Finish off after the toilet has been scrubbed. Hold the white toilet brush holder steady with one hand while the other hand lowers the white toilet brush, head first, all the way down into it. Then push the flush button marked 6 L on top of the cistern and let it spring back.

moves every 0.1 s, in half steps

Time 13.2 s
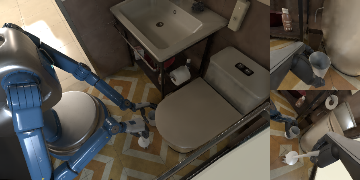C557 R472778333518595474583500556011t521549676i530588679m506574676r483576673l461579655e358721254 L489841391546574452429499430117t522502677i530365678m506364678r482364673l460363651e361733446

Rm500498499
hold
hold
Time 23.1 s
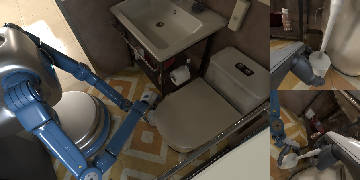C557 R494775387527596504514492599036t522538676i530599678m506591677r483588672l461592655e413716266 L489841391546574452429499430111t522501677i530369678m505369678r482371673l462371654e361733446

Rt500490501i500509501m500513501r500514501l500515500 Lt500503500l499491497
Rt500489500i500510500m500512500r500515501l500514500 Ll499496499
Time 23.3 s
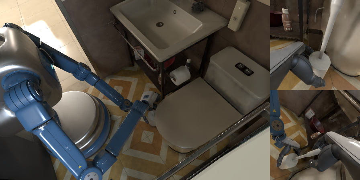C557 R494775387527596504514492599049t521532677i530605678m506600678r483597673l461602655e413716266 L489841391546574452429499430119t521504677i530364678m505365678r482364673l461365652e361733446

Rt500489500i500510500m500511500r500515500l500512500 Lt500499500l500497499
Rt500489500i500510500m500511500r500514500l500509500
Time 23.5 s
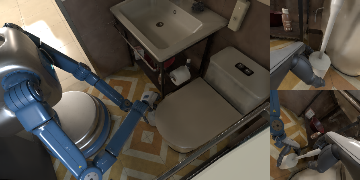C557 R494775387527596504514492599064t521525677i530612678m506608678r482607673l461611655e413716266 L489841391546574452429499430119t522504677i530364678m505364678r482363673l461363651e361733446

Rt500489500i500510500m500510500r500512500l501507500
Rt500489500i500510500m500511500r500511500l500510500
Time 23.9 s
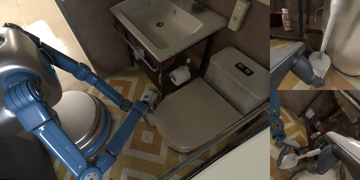C557 R494775387527596504514492599091t521511677i530625678m506622678r482622673l461624655e413716266 L489841391546574452429499430118t521504677i530364678m505364678r482363673l461362651e361733446

Rt500489500i500511500m500510500r500510500l500509498
Rt500489500i500510500m500510500r500510500l500509497
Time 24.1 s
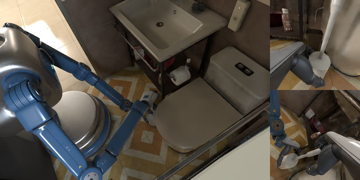C557 R494775387527596504514492599106t521504677i530633678m506629678r482629673l461631654e413716266 L489841391546574452429499430118t521504677i530364678m505364678r482363673l461362651e361733446

Rt500489500i500509500m500510500r500510500l500509496
Rt500489500i500510500m500511500r500511500l499509496
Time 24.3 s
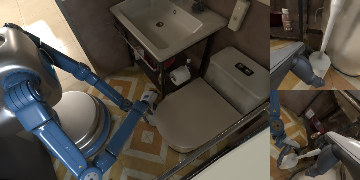C557 R494775387527596504514492599120t521496677i530640678m506635678r482636673l461636651e413716266 L489841391546574452429499430118t521504677i530364678m505364678r482363673l461362651e361733446

Rt500490499i500508499m500511500r500511500l499509496
Rt500493499i500506499m500508500r500508500l499508496
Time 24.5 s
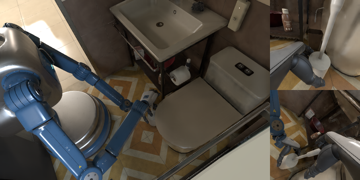C557 R494775387527596504514492599135t521489676i530647677m506643678r482644673l460641649e413716266 L489841391546574452429499430118t521504677i530364678m505364678r482363673l461362651e361733446

Rt500497500
hold
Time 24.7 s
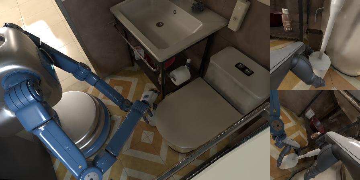C557 R494775387527596504514492599136t521486676i530648677m506646678r482647673l460645647e413716266 L489841391546574452429499430118t521504677i530364678m505364678r482363673l461362651e361733446

Ri500499500m500501500 L498498501
R497494500 L497498502
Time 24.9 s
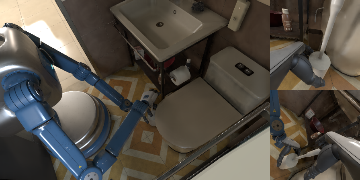C557 R494775387527596504514492599136t521486676i530647677m506647678r482648673l460646647e413716266 L489841391546574452429499430118t521504677i530364678m505364678r482363673l461362651e361733446

R497482500499500498500 L491500512
R498466501495500496500i500503499e507500502 L486500521
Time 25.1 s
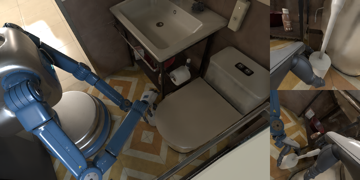C557 R493774387527596504514492599136t521486676i530642679m506647678r482648673l460646647e413716265 L488841392546575452429499430118t521504677i530364678m505364678r482363673l461362651e360733447

R498442504492498496500e516494505 L474504535e481510544
R495424504491498494500 L464504545497500500500e472512559
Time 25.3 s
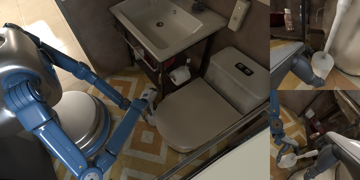C557 R493769387528596502513494599136t521486676i530643679m506647678r482648673l460646647e414716266 L486842395546575452429499430118t521504677i530364678m505364678r482363673l461362651e358735451

R491404502491496494500 L453506561496502498500e457512573
R486392501491494494500 L447504565e449514579
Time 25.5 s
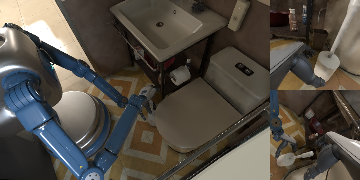C557 R493760387531595499512497599136t521486676i530643679m506647678r482648673l460646647e417713265 L481843400547574452429499430118t521504677i530364678m505364678r482363673l461362651e354736459

R490384497496498495500 L448504564496502498500e450510573
R498388491502502493500 L455500554494502499500e457506560
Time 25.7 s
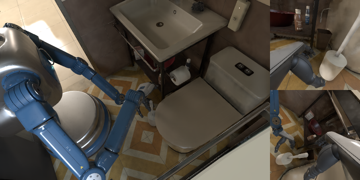C557 R492749387533594498511499599136t521486676i530643679m506647678r482648673l460646647e420710264 L476843407547574451429499430118t521504677i530364678m505364678r482363673l461362651e349737467

R526400481506506495500 L468498537e471502542
R554412472506508495500 L480498523
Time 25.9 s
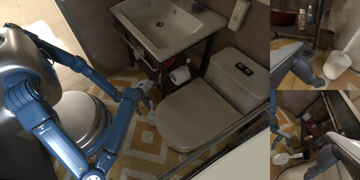C557 R493738385536593499512496599136t521486676i530643679m506647678r482648673l460646647e422706261 L472843411547573450428498430118t521504677i530364678m505364678r482363673l461362651e345737472

R581428471508514494500 L490500510
R592440473510518493500
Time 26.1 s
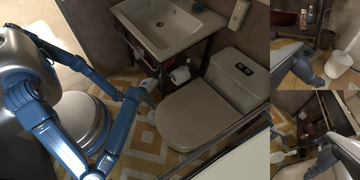C557 R501730382537593501517493598136t521486676i530643679m506647678r482648673l460646647e424703260 L471843413546573449428498430118t521504677i530364678m505364678r482363673l461362651e344737473

R597450479511520492500
R601454481512522489500
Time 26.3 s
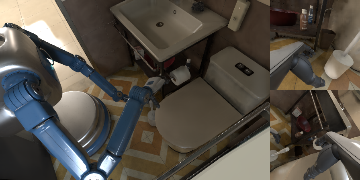C557 R511725380539592502523489597136t521486676i530643679m506647678r482648673l460646647e426702261 L471843413546573449428497431118t521504677i530364678m505364678r482363673l461362651e344738473

R603454487512524489500
R603456490511522492500
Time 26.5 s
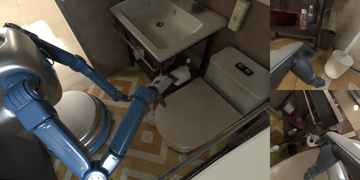C557 R522721378542591502531484594136t521486676i530643679m506647678r482648673l460646647e429703264 L471843413546573449428497431118t521504677i530364678m505364678r482363673l461362651e344737473

R604454495511522492500e531516547
R605454496510522490500e533516553
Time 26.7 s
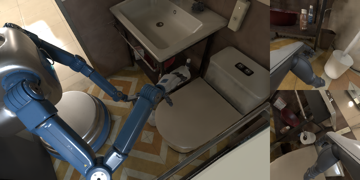C557 R533717377544590502537480591136t521486676i530643679m506647678r482648673l460646647e432704269 L471843413546573449428497431118t521504677i530364678m505364678r482363673l461362651e344738473

R604454499510522490500e536514558
R603452500510520490500e540506560
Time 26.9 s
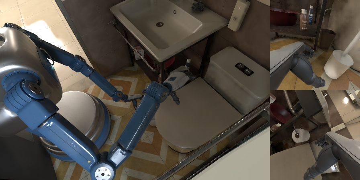C557 R544712377546589502544476587136t521486676i530643679m506647678r482648673l460646647e436705274 L471843413546573449428497431118t521504677i530364678m505364678r482363673l461362651e344737473

R602452503508520491500
R602450506508520491500
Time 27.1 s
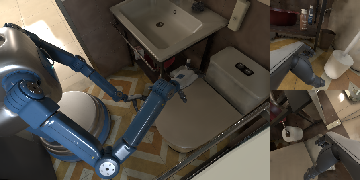C557 R555708377547588502549472583136t521486676i530643679m506647678r482648673l460646647e441704280 L471843413546573449428497431118t521504677i530364678m505364678r482363673l461362651e344737473

R605452506508520491500
R605454506510520493500
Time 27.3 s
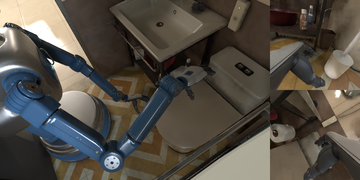C557 R566703377548587501554469578136t521486676i530643679m506647678r482648673l460646647e446703287 L471843413546573449428497431118t521504677i530364678m505364678r482363673l461362651e344737473

R606460508508520494500
R607464509507520492500
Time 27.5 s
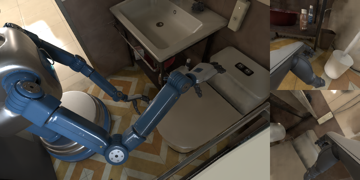C557 R577699378549587500560467573136t521486676i530643679m506647678r482648673l460646647e451701295 L471843413546573449428497431118t521504677i530364678m505364678r482363673l461362651e344737473

R608474511507520492500
R610484513507520492500
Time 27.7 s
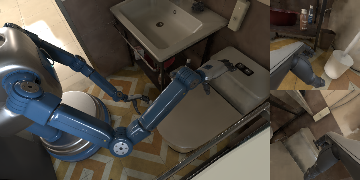C557 R588697379549587499564465568136t521486676i530643679m506647678r482648673l460646647e457698303 L471843413546573449428497431118t521504677i530364678m505364678r482363673l461362651e344737473

R611498511505520494500
R607510512505518494500
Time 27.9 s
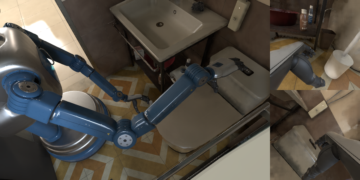C557 R600696380549587497569463563136t521486676i530643679m506647678r482648673l460646647e461694312 L471843413546573449428497431118t521504677i530364678m505364678r482363673l461362651e344737473

R594520512505516494500
R576524511502514493500
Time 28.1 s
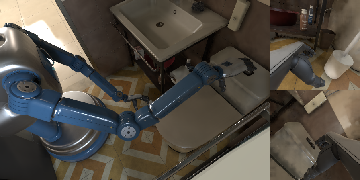C557 R610699381549587496572462558136t521486676i530643679m506647678r482648673l460646647e465690320 L471843413546573449428497431118t521504677i530364678m505364678r482363673l461362651e344737473

R552522509502510493500
R529514506
